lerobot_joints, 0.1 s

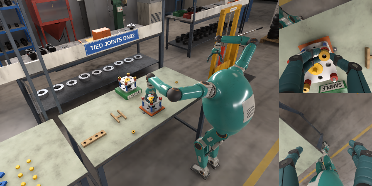R joints 29 123 -3 111 123 -87 156, 367 -412 221, 0 0 -100, -66 -75 1, 121, tips 0 -70 145, 12 68 146, -12 68 147. L joints 109 114 -91 109 -74 85 86, 379 485 143, 1 0 -100, 36 93 0, 19, tips 0 17 144, 12 -20 146, -12 -18 146. Torso joints 441. Base. Camera -565 1326 1111, 65 -50 -57, -63 -77 -5
{"right_j1.pos": 29.5, "right_j2.pos": 123.2, "right_j3.pos": -2.9, "right_j4.pos": 110.8, "right_j5.pos": 122.9, "right_j6.pos": -86.7, "right_j7.pos": 155.6, "right_grip.pos": 96, "right_thumb_x.pos": 0.0, "right_thumb_y.pos": -69.8, "right_thumb_z.pos": 145.1, "right_index_x.pos": 11.5, "right_index_y.pos": 68.5, "right_index_z.pos": 146.4, "right_middle_x.pos": -11.5, "right_middle_y.pos": 67.9, "right_middle_z.pos": 146.5, "left_j1.pos": 108.5, "left_j2.pos": 113.9, "left_j3.pos": -90.7, "left_j4.pos": 108.9, "left_j5.pos": -74.3, "left_j6.pos": 85.1, "left_j7.pos": 85.7, "left_grip.pos": 15, "left_thumb_x.pos": 0.0, "left_thumb_y.pos": 17.3, "left_thumb_z.pos": 144.1, "left_index_x.pos": 11.5, "left_index_y.pos": -19.7, "left_index_z.pos": 146.2, "left_middle_x.pos": -11.5, "left_middle_y.pos": -18.3, "left_middle_z.pos": 145.6, "t1.pos": 440.5, "forward.pos": 0.0, "left.pos": 0.0, "turn_left.pos": 0.0}

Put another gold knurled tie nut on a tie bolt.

{"right_j1.pos": 29.7, "right_j2.pos": 123.2, "right_j3.pos": -3.1, "right_j4.pos": 110.9, "right_j5.pos": 122.9, "right_j6.pos": -86.7, "right_j7.pos": 155.7, "right_grip.pos": 95, "right_thumb_x.pos": 0.0, "right_thumb_y.pos": -69.4, "right_thumb_z.pos": 145.2, "right_index_x.pos": 11.5, "right_index_y.pos": 67.7, "right_index_z.pos": 146.6, "right_middle_x.pos": -11.5, "right_middle_y.pos": 67.6, "right_middle_z.pos": 146.6, "left_j1.pos": 106.9, "left_j2.pos": 114.0, "left_j3.pos": -89.1, "left_j4.pos": 109.0, "left_j5.pos": -74.0, "left_j6.pos": 85.3, "left_j7.pos": 56.7, "left_grip.pos": 3, "left_thumb_x.pos": 0.0, "left_thumb_y.pos": -3.0, "left_thumb_z.pos": 135.2, "left_index_x.pos": 11.5, "left_index_y.pos": 0.1, "left_index_z.pos": 139.2, "left_middle_x.pos": -11.5, "left_middle_y.pos": -2.4, "left_middle_z.pos": 139.6, "t1.pos": 440.6, "forward.pos": 0.0, "left.pos": 0.0, "turn_left.pos": 0.0}
